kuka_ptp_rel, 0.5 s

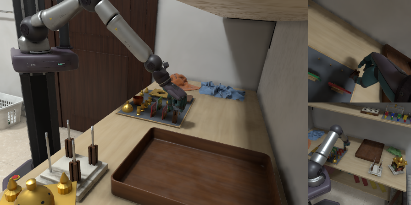R joints -37 65 10 67 -3 11 6, 547 501 82, -11 13 -98, 78 62 0, 17, tips 15 25 124, 15 69 126, 6 44 74, -10 40 65, -21 39 60. Torso joints 735. Camera 1263 -113 472, -77 52 -37, 53 84 8

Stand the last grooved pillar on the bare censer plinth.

PTP_REL {A1 -0.05, A2 1.35, A3 0.00, A4 -0.67, A5 -0.05, A6 -0.67, A7 -0.13}
GRIP(16.9)
